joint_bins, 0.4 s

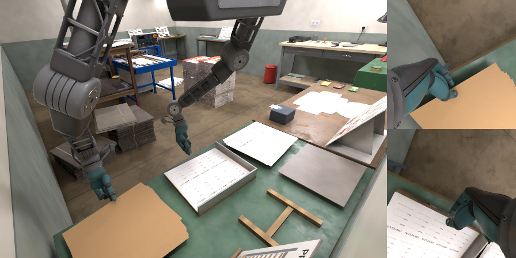R joints 17 0 -73 50 36 -69 61, 185 27 874, -83 4 -56, 55 -13 -82, 4, tips 15 33 124, 15 61 126, 6 44 74, -10 40 66. L joints -3 38 -35 60 45 -61 13, 170 414 856, -82 -6 -56, -56 -11 82, 6, tips 15 -32 124, 16 -61 125, 6 -44 74, -10 -40 66. Torso joints 723. Base. Camera -438 484 1465, 67 -53 -51, -64 -77 -4

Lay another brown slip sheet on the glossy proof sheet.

131 125 129 122 130 129 125 10 128 128 128 128 128 128 128 128 128 128 128 128 129 131 131 118 136 132 116 13 128 127 128 128 128 128 128 128 128 128 128 128 128 128 128 128
